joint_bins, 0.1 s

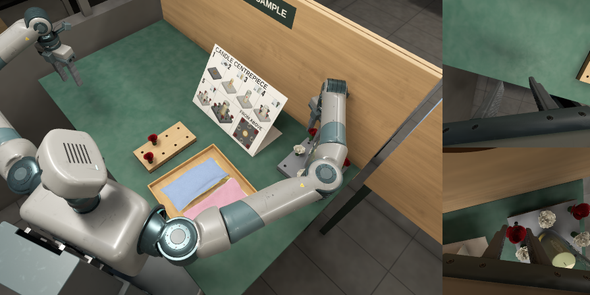R joints 93 48 -86 59 -92 96 -121, 719 -499 100, 0 0 -100, -73 -68 0, 43. L joints 108 72 -82 107 -76 112 -142, 487 472 238, 0 0 -100, 0 -100 0, 61. Torso joints 591. Base. Camera -76 -408 1078, 50 20 -84, 39 -92 1

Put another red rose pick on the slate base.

127 128 128 128 128 127 128 81 128 128 128 128 128 128 128 122 128 128 128 128
